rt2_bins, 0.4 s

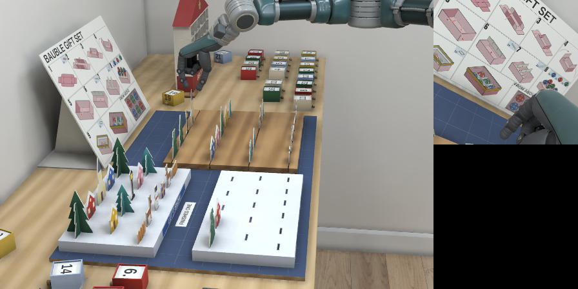R 737 -317 151, 11 -1 -99, 97 -22 11, 10, tips 16 29 124, 15 64 126, 7 43 74, -10 40 66, -22 39 59. Base. Camera 498 1237 654, 11 -91 -39, -99 -11 -2

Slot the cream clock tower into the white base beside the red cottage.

0 136 90 122 128 128 128 230 128 128 128 128 128 128 128 128 128 128 128 128 128 128 128 128 128 128
